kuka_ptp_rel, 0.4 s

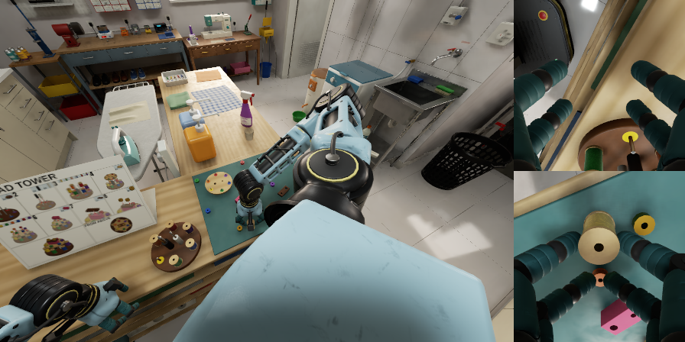R joints 78 86 -125 137 51 -61 27, 251 -292 66, 0 0 -100, 82 58 0, 23, tips 19 -20 131, 19 20 131, -19 11 128, -19 -11 128. L joints 94 26 -128 100 -93 54 65, 424 107 77, -1 0 -100, 99 -14 -1, 48, tips 19 32 131, 19 -32 131, -19 -32 131, -19 32 131. Torso joints 888. Base. Head -60 50. Camera 92 -68 683, 32 -55 -77, -86 -51 0

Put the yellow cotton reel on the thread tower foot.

R: PTP_REL {A1 5.31, A2 -16.54, A3 7.98, A4 -2.19, A5 12.31, A6 -7.80, A7 -11.35}
R: GRIP(8.9)
R: SET_thumb({thumb_x 0.0, thumb_y -1.1, thumb_z 0.0})
R: SET_index({index_x 0.0, index_y 1.1, index_z 1.0})
L: PTP_REL {A1 -0.06, A2 -0.04, A3 0.04, A4 -0.19, A5 0.11, A6 0.02, A7 -0.17}
L: GRIP(47.9)
